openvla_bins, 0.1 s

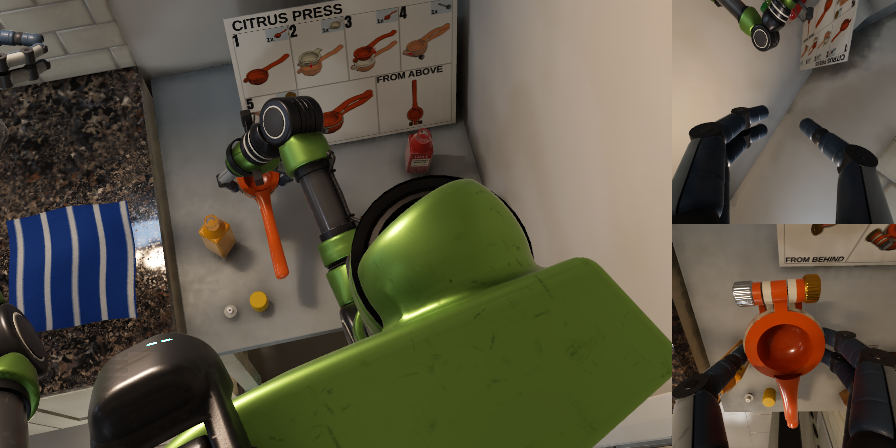R -140 -79 1322, -2 27 96, 96 -26 9, 69, tips 0 -44 145, 12 44 147, -12 41 147. L -398 -230 961, 91 -21 36, -41 -60 69, 34, tips 0 26 145, 12 -25 146, -12 -25 146. Base. Camera 1347, 0 -33 -94

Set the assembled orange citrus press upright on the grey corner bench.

135 133 140 124 128 128 111 128 128 128 128 128 128 128 128 128 128 128 128 128 128 128 69 128 128 128 128 128 128 128 128 128 128 128 128
